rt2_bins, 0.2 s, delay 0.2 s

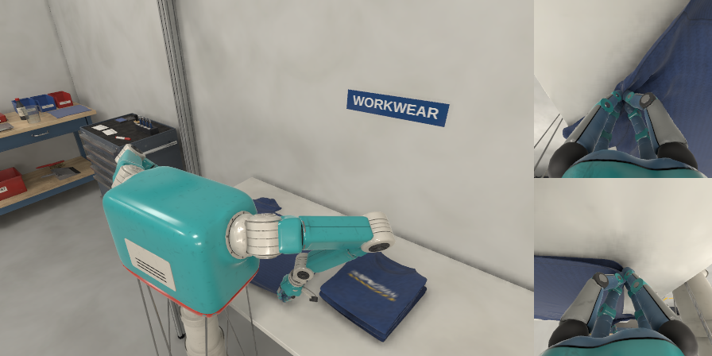R 241 -205 28, 1 39 -92, -70 66 27, 0, tips 0 -2 121, 8 0 128, 0 11 127, -6 0 127. L 317 351 39, 1 1 -100, 87 50 1, 2, tips 0 8 124, 6 0 127, 0 -7 125, -9 0 124. Base. Camera -490 -671 1014, 71 51 -48, 56 -83 -4

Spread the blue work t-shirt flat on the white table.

0 128 128 128 128 128 128 255 128 128 128 128 128 128 128 128 128 128 128 128 122 134 128 128 128 128 255 128 128 128 128 128 128 128 128 128 128 128 128 128 128 128
